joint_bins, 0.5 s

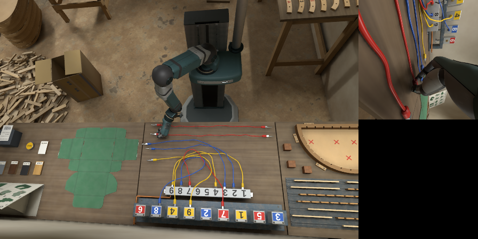R joints 40 57 131 -66 -53, 408 -318 12, 6 -69 -73, 100 0 9, 4, tips 11 34 125, 15 62 127, 6 44 74. Torso joints 701. Base. Camera 856 31 1388, -37 -14 -92, -5 99 -14

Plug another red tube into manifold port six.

125 114 136 135 120 0 130 144 121 131 112 120 128 128 125 128 128 128 128
